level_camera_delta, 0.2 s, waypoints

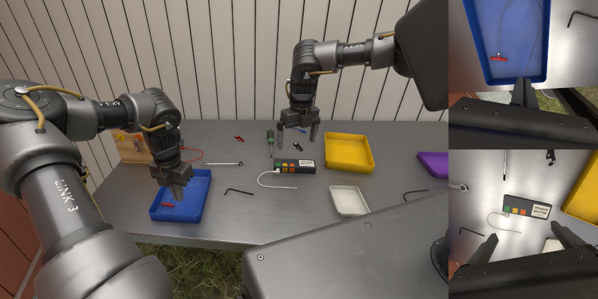R 215 442 688, 0 100 0, 96 0 27, 110. L -167 492 509, 2 100 2, 91 -1 -41, 3. Camera 584, -4 55 83, 100 7 0

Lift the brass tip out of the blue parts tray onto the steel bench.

R499500500500500500500 L482447495503491489497
